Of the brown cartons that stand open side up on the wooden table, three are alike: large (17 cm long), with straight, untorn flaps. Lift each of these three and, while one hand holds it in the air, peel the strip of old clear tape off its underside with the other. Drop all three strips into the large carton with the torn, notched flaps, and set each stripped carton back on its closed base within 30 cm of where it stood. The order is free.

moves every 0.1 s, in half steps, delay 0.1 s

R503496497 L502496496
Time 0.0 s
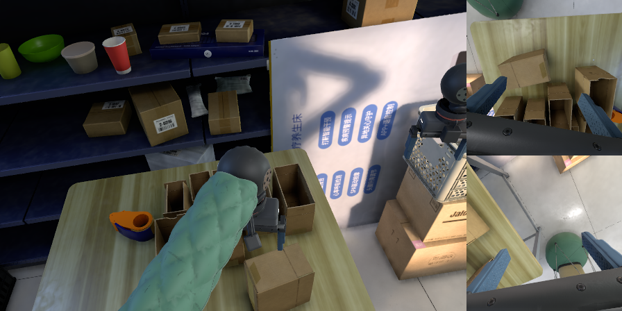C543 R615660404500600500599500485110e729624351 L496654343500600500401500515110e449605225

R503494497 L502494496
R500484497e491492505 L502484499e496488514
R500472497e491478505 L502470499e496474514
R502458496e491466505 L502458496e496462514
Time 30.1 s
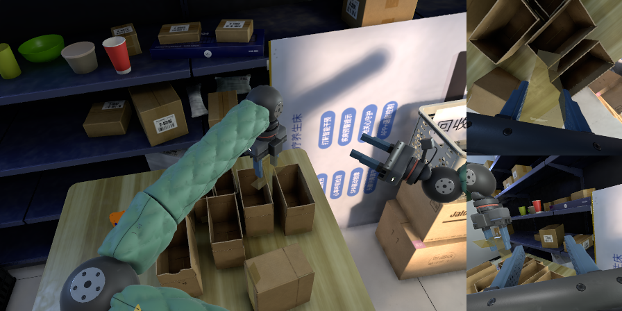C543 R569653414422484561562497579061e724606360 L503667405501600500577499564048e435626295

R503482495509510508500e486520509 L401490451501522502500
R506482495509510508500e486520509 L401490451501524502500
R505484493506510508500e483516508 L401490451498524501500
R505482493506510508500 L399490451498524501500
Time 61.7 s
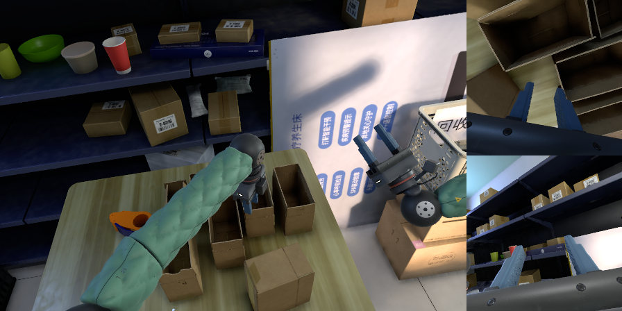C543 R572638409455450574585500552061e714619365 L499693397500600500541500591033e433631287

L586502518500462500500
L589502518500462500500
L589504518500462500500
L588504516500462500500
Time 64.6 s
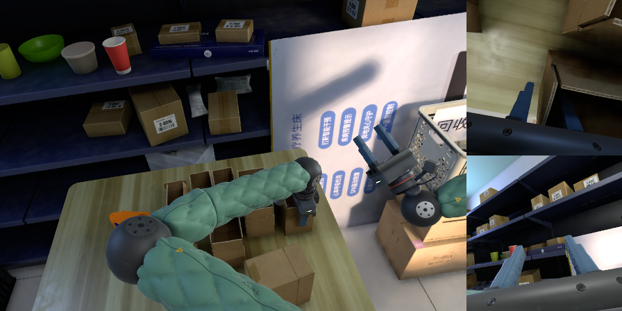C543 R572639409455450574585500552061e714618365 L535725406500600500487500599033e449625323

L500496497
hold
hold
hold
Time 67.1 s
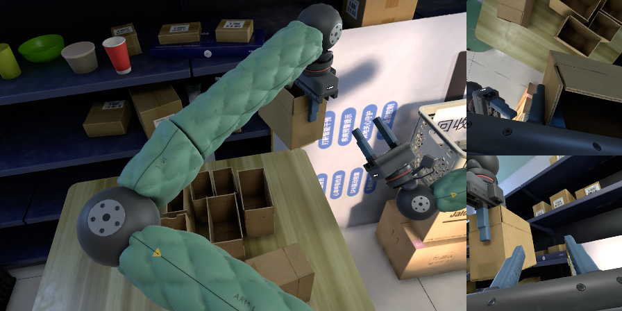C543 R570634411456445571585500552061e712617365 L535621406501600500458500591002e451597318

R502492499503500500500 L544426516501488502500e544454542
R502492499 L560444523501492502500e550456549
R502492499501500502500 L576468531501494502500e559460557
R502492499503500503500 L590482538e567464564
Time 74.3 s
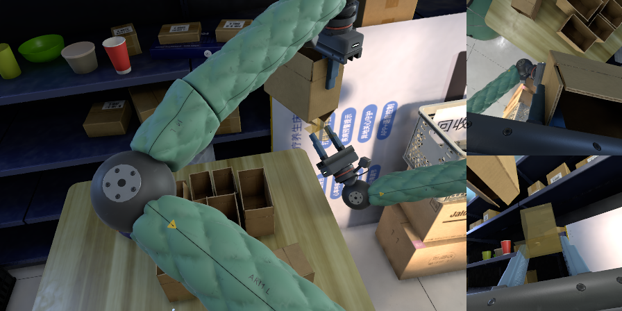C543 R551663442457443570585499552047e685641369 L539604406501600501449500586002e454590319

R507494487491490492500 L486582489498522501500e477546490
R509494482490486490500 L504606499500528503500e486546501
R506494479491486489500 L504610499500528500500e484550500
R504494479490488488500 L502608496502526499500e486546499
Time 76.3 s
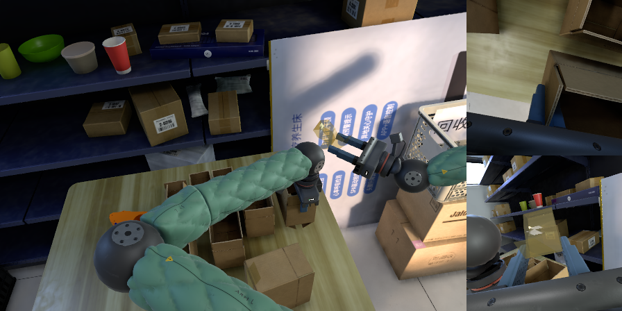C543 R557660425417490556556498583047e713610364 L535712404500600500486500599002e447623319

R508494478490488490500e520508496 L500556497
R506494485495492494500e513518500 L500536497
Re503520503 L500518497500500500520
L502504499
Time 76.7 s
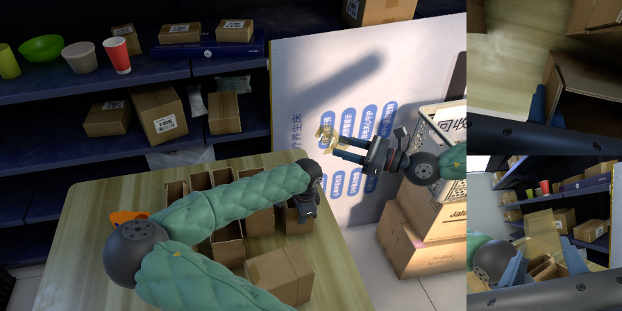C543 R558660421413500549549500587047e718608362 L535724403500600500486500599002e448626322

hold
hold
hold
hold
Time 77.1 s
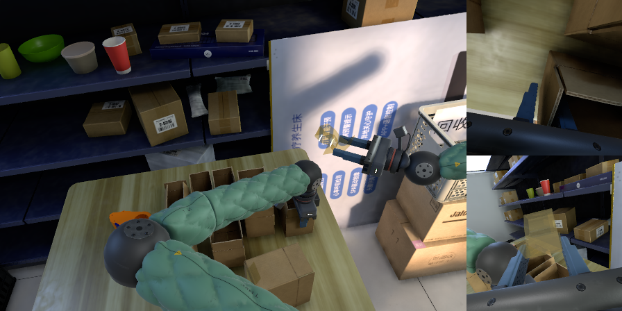C543 R558660421413500549549500587047e718609362 L535726404500600500486500599022e448626322

hold
hold
hold
R499496496
hold
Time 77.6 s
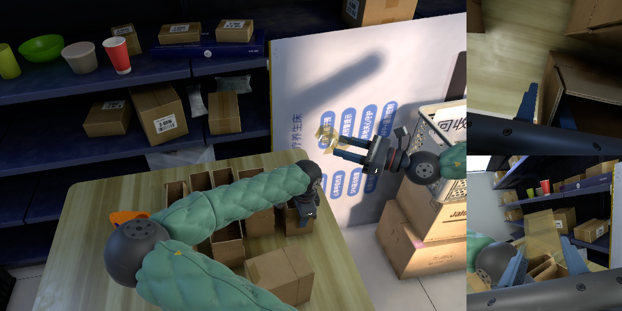C543 R558660421413500549549500587047e718608362 L535725404500600500486500599022e448626322

hold
hold
L503454497500500500511
L503412497
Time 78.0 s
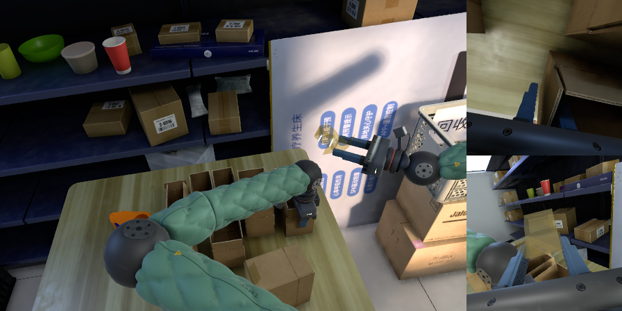C543 R558660421413500549549500587047e718608362 L535723404501600500486500599022e448625322

L502392499e498472491
L503394500500502500536
L506394508500508500500
L511398517498514501500
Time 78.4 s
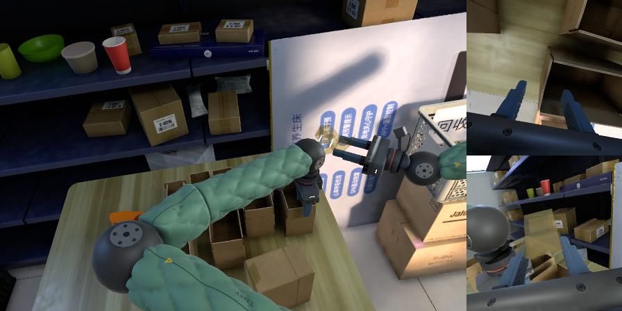C543 R558660421413500549549500587047e718609362 L536703404501600501487500599065e446621318

L517404527498522501500
L521408535500528500500e527464537
L521410539500534500500
L524408542501536502500
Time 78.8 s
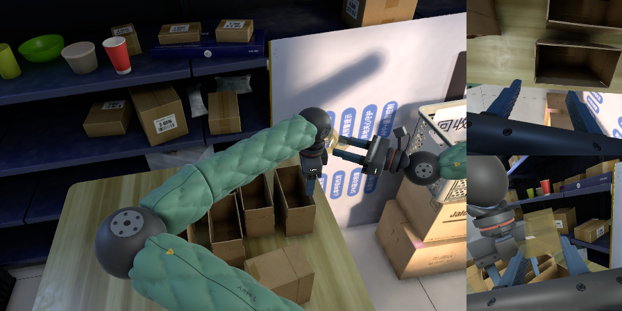C543 R558660421413500549549500587047e718608362 L539682412501600500508500600069e450613323

L524410542501536502500
L526410541500534500500e537462542
L524410542500534500500
L526414541498532501500
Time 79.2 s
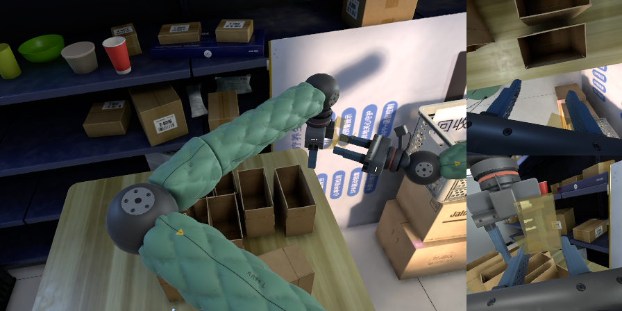C543 R559659422414499550550503586047e718609362 L543666420501600501531499595069e454608327

L526436535497526503500
R498496494505498496462 L523466522496518501500
R500496497 L518492509497510500500
hold
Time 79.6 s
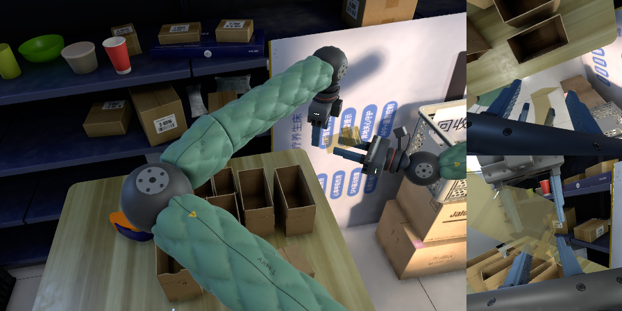C543 R558660421413500549549500587031e718608362 L548655427501600500548500588069e460603334

R502496496
hold
R502496496 L501498494505498496500
R498496494 L494500487514492486500
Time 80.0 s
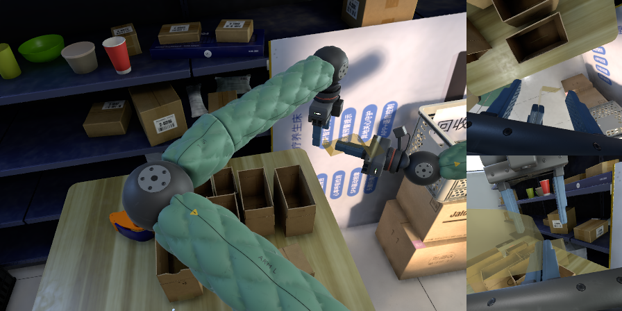C543 R558660421413500549549500587000e718608362 L548656426501600500548500588069e461603335

R492496491 L486502480521488478500
R486496486500498500500 L480500475525486474500
R485496484 L483500475525486474500
R486498483500498500500 L485502476525486474500
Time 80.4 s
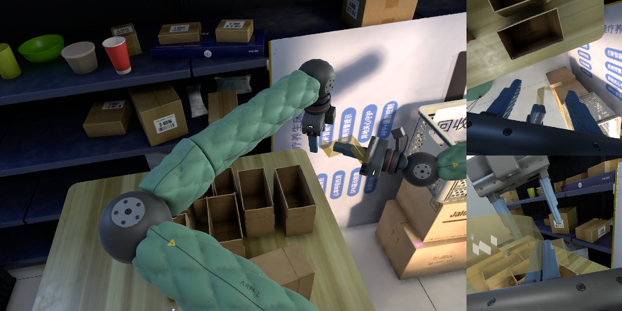C543 R556660420412500548548500588000e716608362 L545657423515598516539479590069e451609324

R486496483500496500500e481518508 L487500477526486471500
R486496483e481518508 L485500479524486473500
R485496484e482512507 L485500479525486474500
R485498484500498500500e478514508 L488500476525486474500
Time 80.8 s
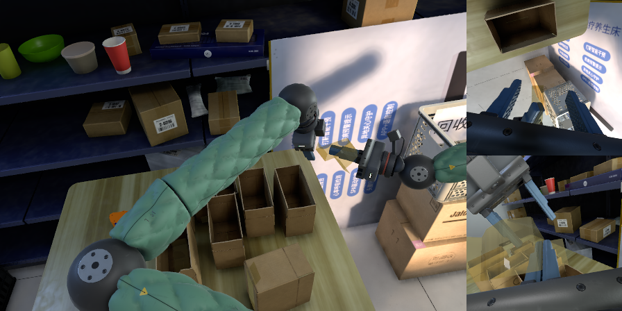C543 R553660416412500547547500588000e714608363 L542658419531588535523457587069e441619308

R485496484500496500500e478516508 L488500476525486474500
R483496483e482514507 L488500476525486474500
R483496483501498502500e482514507 L491502476525486474500
R483496483501498502500 L494502477526486471500
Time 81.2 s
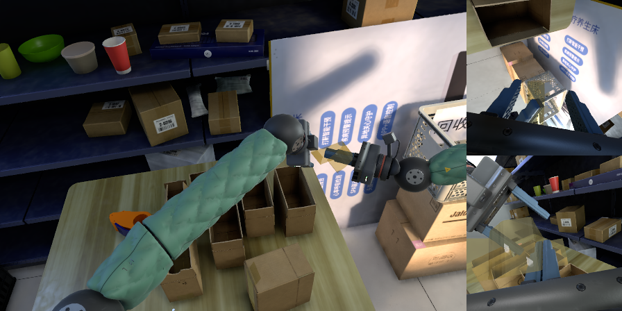C543 R549660414411500545545500589000e711607364 L538659414541573554505439579069e434627291

R485496484500496500500 L495502478527486473500
R485496484 L494502477525486474500
R486498483500498500500 L497502477525486474500
R485498481500498500500 L497502477525486474500
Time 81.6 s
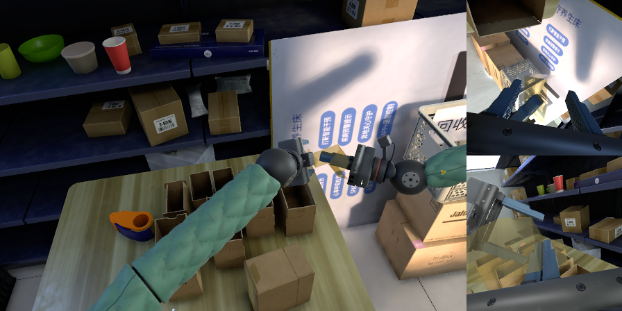C543 R545660411410500543543500590000e709608364 L537660410547552571484426565069e430634276

R485496484500498500500e479512506 L500502477524488475500
R486496486500498500500e478510505 L500502477522488477500e499526464
R487496484500498500500e481510505 L501502479521488478500e499534473
R489498486500498500500e483514504 L499502480521490478500e503538475
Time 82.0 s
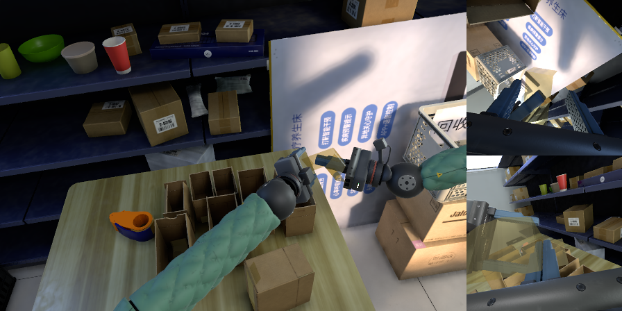C543 R542660408409500542542500591000e706608365 L536661406547531583464421550069e429640265

R490496488501498502500e484512505 L501502482521490481500e502542480
R491496489501498502500 L499502480521490481500e505550481
R492496491500498500500 L499498480521488481500e506556482
R494496492 L498502478519488479500e508562481
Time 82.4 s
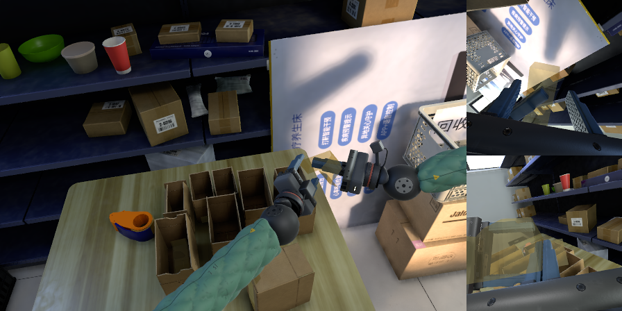C543 R539660406408500540540500592000e703607365 L536662402543509590448421533069e429652257

R497496493 L501498482516492485500e508550488
Le503520497
hold
hold
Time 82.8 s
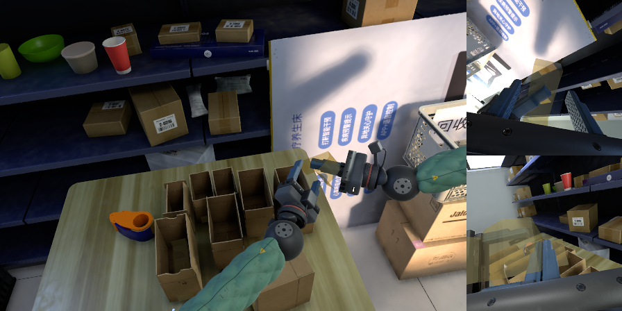C543 R538660405408500540540500592000e703607365 L536663400540500592441423526069e430659255

hold
hold
L499494496
hold
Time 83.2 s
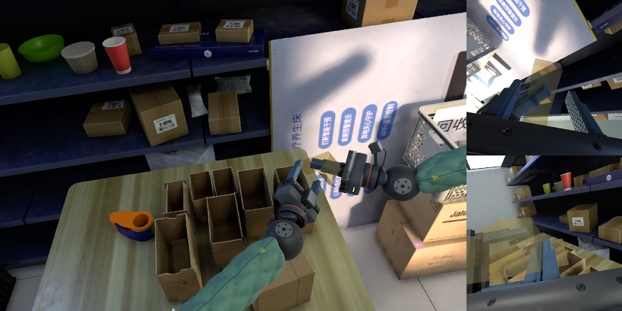C543 R538660405408500540540500592000e703607365 L536663400540500592442423526069e430658255

R503496497
hold
hold
L510496522e495466545
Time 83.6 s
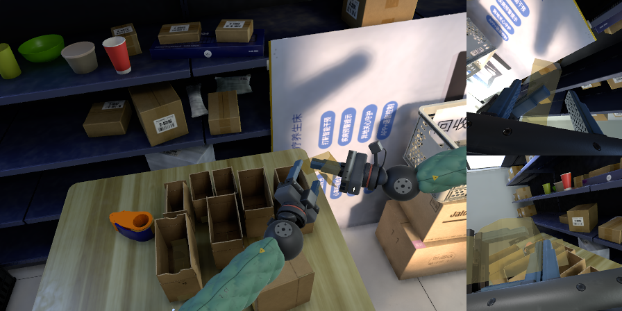C543 R538660405408500540540500592000e703607365 L536662400540500592442423526069e430658255

L521496545e494428585
L528496557e497404605
L526498554e504410597
R502496496 L519496536e505436570
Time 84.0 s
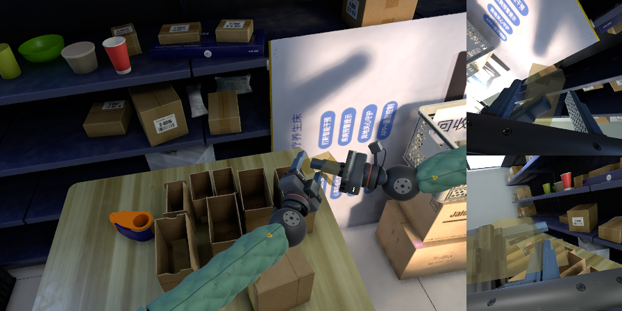C543 R538660405408500540540500592000e703607365 L539663409540500592442423526069e430647268

L509494514
L504494499
hold
R500496497 L502494496
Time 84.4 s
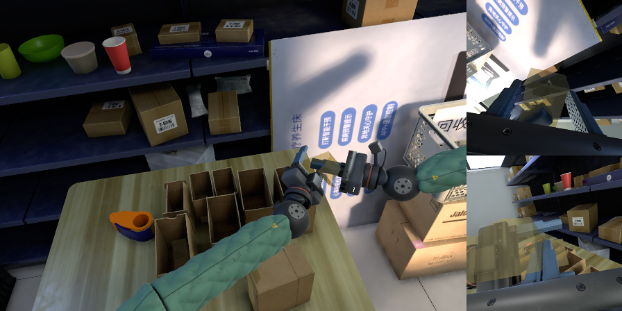C543 R538660405408500540540500592000e703607365 L541663413540500592441423526069e430639276

L502496499500500500460
L502496499500500500460
L502496496500500500460
R503496497 L501494494500500500460
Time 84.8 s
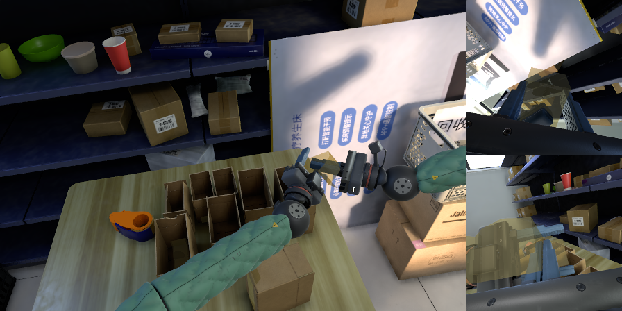C543 R538660405408500540540500592000e703607365 L541663413540500592441423526048e430639276

L501494494500500500490
L502494496500500500490
L502494496502500499490
hold
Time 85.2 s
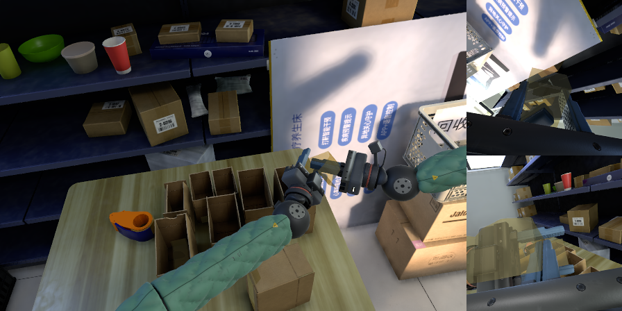C543 R538660405408500540540500592000e703607365 L541663413540500592441423526048e430639277

hold
L499494496500500500500
hold
hold
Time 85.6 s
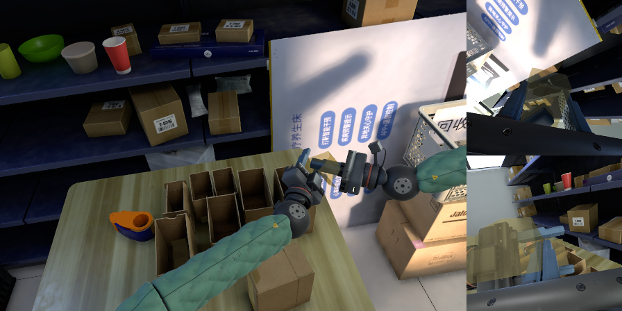C543 R538660405408500540540500592000e703607365 L541663413540500592441423526048e430639276

R503498497
hold
R503498497500500500527
hold
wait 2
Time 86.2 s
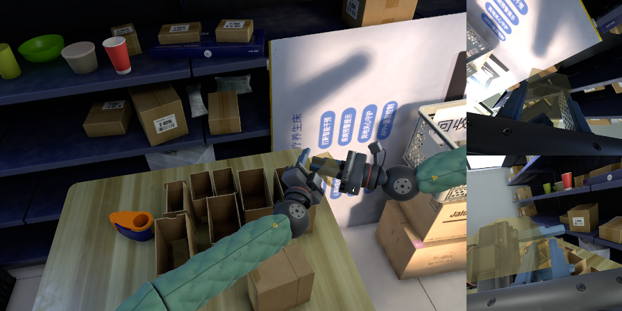C543 R538660405408500540540500592027e703608365 L541663413540500592441423526048e430639276

hold
hold
R506496495
R529496485
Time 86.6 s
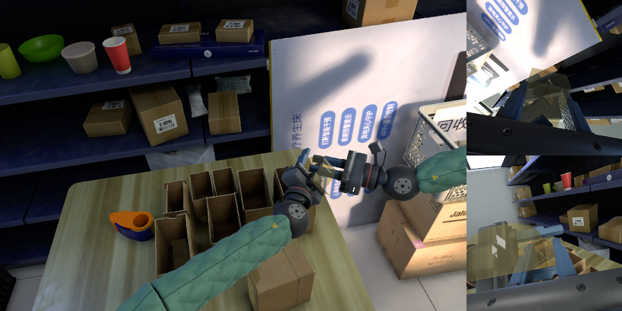C543 R538660405408500540540500592027e703607365 L541663413540500592441423526048e430639276

R552494476e541502493
R566494470e551500490
R566496467500500500534e555504489 L502494496498500501500
R564496468e555508489 L495494494495506509500e498500494
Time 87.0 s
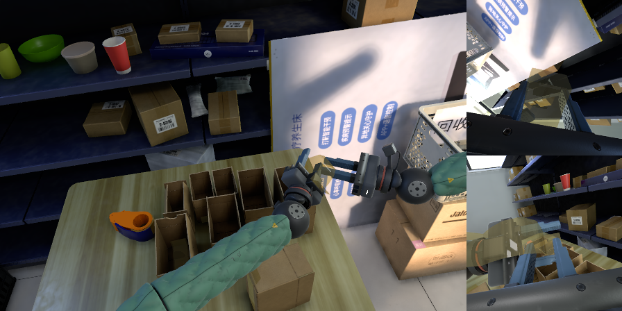C543 R549660400408500540540500592027e715606362 L541663413540500592441423526048e430640276

R560496472e551508487 L488494492488512517500e498500478
R554496474e547508488 L484496490485512520500
R548496477e542510489 L484494490485512520500
R545496479e538512490 L488490492488512517500
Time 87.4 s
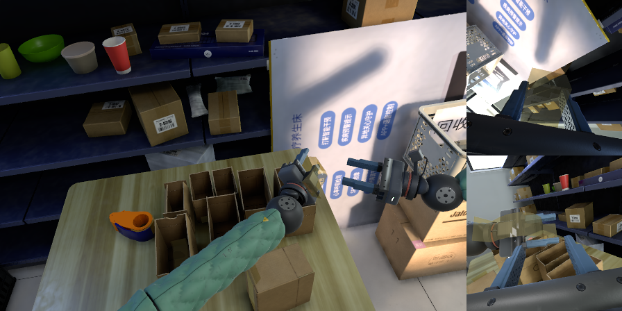C543 R561660395408500540540500592061e726605359 L539662412545513588452420536048e429640270

R543498480e535510489 L491492492490512516500
R543498480e537508488 L491492492488510517500
R543496480e534510488 L488494492488510517500
R539496479e534510488 L488494492490510516500
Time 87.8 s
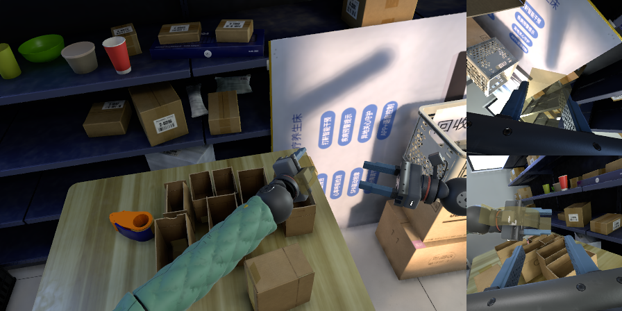C543 R569660392408500540540500592061e732604357 L536662411549524584464418545048e429639268

R535496482e528510490 L488494492488510517500e501480504
Re509512498 L487494490485512520500e499480508
L483496488483516524500
L481496487482518525500
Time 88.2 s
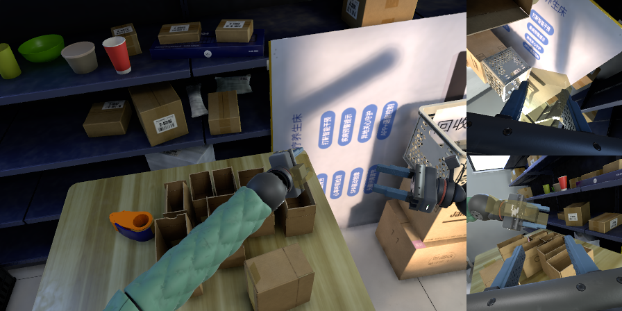C543 R575659389408500540540500592061e738604354 L533661410552538577478419554048e429635266

L479492486481518528500
L480492485481518528500
L479492484481518528500
L479492484481518528500
